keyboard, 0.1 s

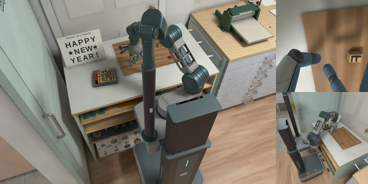R -68 1125 1169, -1 100 0, 56 0 83, 13, tips 0 -16 157, 123 0 138, 0 16 157, -124 0 138. Base. Camera 1206, -4 78 62, 100 5 0

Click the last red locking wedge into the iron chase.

> d27 w9 e4
